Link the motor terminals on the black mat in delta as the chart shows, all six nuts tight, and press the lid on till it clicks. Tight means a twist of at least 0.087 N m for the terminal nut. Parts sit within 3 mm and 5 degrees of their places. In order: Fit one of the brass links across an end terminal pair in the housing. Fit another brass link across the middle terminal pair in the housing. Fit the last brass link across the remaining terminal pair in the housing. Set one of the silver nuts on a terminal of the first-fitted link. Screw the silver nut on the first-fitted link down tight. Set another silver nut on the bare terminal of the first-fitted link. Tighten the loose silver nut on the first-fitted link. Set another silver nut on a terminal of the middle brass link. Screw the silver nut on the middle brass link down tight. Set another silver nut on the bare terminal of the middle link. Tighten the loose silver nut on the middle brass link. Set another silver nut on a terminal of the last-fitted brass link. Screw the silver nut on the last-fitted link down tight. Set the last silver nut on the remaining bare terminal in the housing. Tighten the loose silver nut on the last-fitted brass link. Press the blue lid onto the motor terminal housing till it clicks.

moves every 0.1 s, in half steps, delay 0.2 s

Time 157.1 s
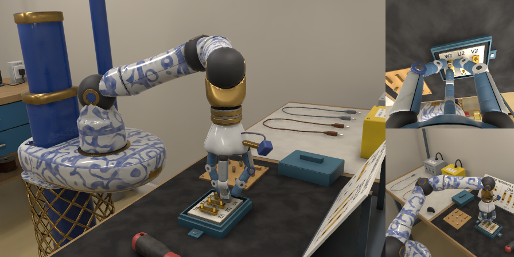C518 R513587419500600500406500466014t500485647i513508646m487507647e504525499

R500500500500388500500
R500500500500390500500e490480500
R500498500500390500500
R498498500500390500500e490478498
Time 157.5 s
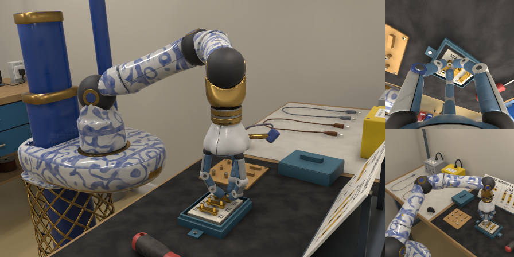C518 R513587419500600500459500409014t500485647i513508646m487507647e503521499

R500498498500390500500
R500500498500388500500e488478496
R500500500500388500500
R498500502500388502500
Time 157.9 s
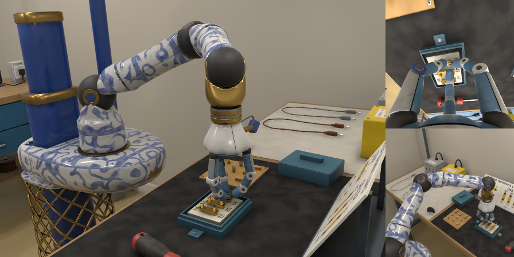C518 R513587419500600500546500411014t500485647i513508646m487507647e500515498

R500500500500390500500e484476496
R500500500500390500500
R500500500500390500500e484478494
R500498498498390500500
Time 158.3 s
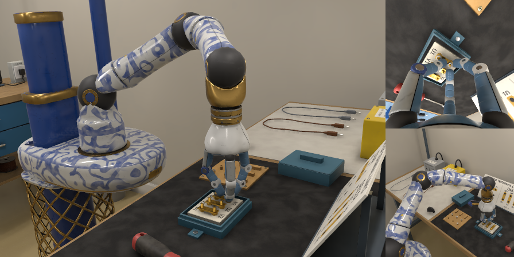C518 R513587419500600500596500471014t500485647i513508646m487507647e496510497

R500498500500388500500e482478492
R500498500500388502500
R500500500500390502500
R500500500500398500500e482480490
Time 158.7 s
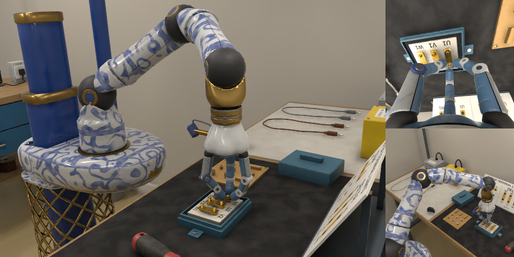C518 R513587419500600500587500549014t500485647i513508646m487507647e492505495

R498500500500434500500
R500500500500474500500
hold
hold
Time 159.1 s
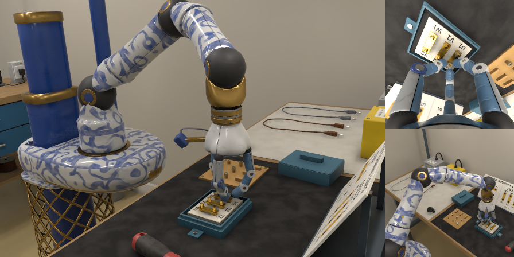C518 R513587419500600500545500589014t500485647i513508646m487507647e490502493

R500500500500490500500t500503500i498499500m502499500
R500500500500482500500t500505500i496498500m504498500
R500500500500486500500t500506500m504498500
Rt500506500i496498500m505498500
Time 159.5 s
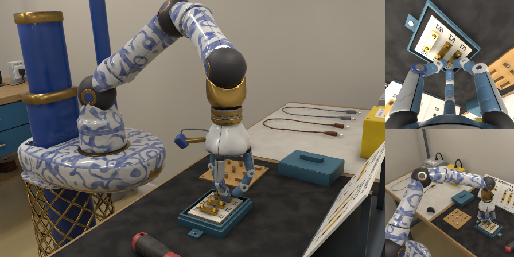C518 R513587419500600500541500591012t500487647i512507646m487507647e489501493

R500502500t500502500i496497500m505497500
R500504500500502500500t500500499i496497500m505497500
R500506500500516500500t500504498i497498498m503498498
R500508500500534500500t500508496i494496495m507496495
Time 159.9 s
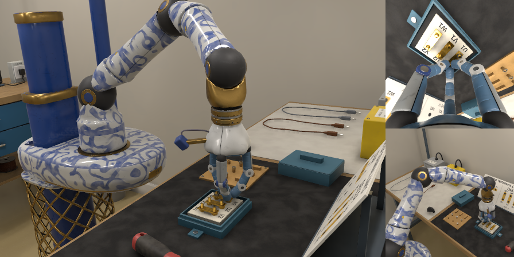C518 R513587419500600500537500593004t500490648i509505647m491505648e489501493

R500508500500566500500e516518510
R500508500500596500500e524526512
R500510502500610500500i495498498e524528514
R500510500500614500500t500504499i494497497m506496497e524528512
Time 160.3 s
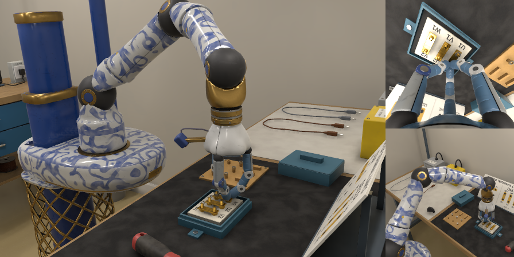C518 R513587419500600500566500575000t500495645i508503645m494504645e492504495

R500510500502614500500t500504498i492497496m507495496e522530510
R500510500502614500500t500505497i491496495m508495495e522530508
R502510500500614500500e520530510
R502510502500614500500e520530510
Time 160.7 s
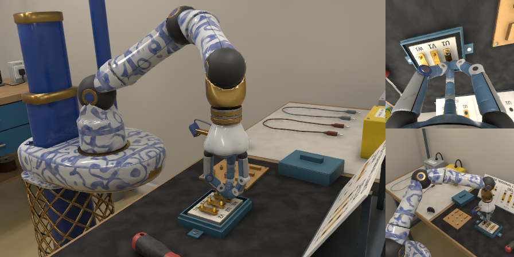C518 R513587419500600500600500504000t500496645i508504645m494505645e496509497

R502510500500614500500e518530508
R502510500500612500500e518530506
R502510500500614498500e518530506
R502510500500614498500e516528504
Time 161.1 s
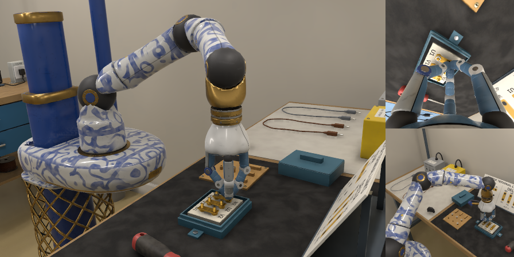C518 R513587419500600500572500431000t500495645i507503645m494504645e499515498

R502510500500614500500e514528504
R502510500500614500500e514528504
R502510500500614500500e512526502
R502510500500614498500e512528502
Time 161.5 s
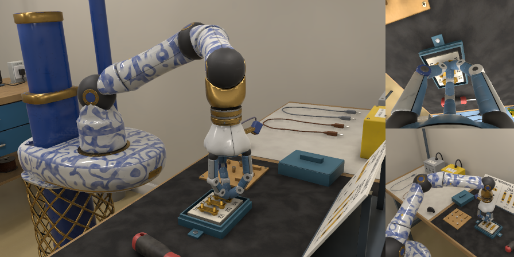C518 R513587419500600500500500400000t500495644i507504645m494504645e502520499

R502510500500614498500e512530502
R502510500500614500500e512530502
R502510500500614500500e510526500
R502510500500614500500e508524502
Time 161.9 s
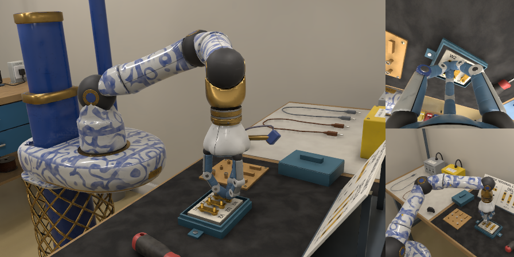C518 R513587419500600500428500431000t500495644i506504645m494504645e504524500

R500510500500614500500e508524500
R500510500500614500500e508524500
R502510500500614500500e508524500
R500510500500614500500e506520500
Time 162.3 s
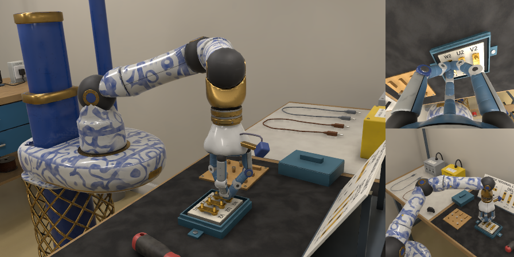C518 R513588419500600500400500495000t500495644i506504645m494503645e505527500

R500510500500614500500e506520500
R500510500500608500500e506522500
R500510500500570500500
R500510500500528500500
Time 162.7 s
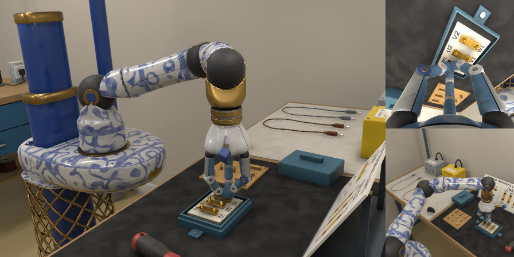C518 R513588419500600500435500576000t500495644i506504645m494503645e506532500

hold
hold
R500508500t500506498
R502504500502498500500t500502499i496497497m505497497
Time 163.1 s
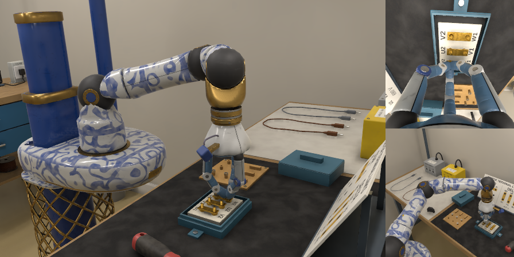C518 R513588419500600499452501588000t500495644i506504645m494504645e507532500

R500502500502488500500t500495501i502501500m498500500
R500502500500472500500t500490502i507503502m493502502
R500500500500440500500t500489502m492504502e498494502
R502500500500408500500t500490502m492504502
R500500500500390500500t500497501m496502501e496486502
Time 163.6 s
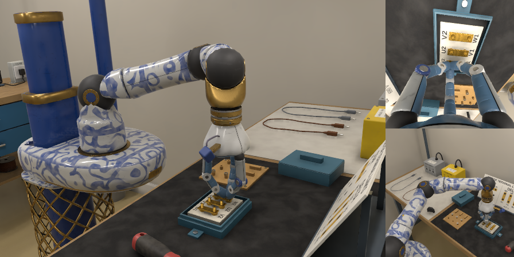C518 R513588419500600500440500580006t500489646i509506645m491505646e506531499

R500500502500386500500m499500500
R500500500500388500500m501500500e496484502
R500498500500388500500t500501500
R500500500500386500500e494482500
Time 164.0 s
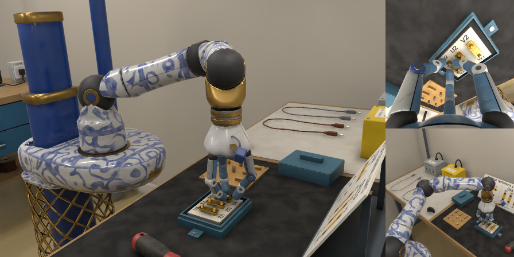C518 R513588419500600500401500515015t500484647i513507646m486508647e505528500

R500500500500388500500
R500500500498386500500e494484500
R500498500500386500500
R500500500500388502500
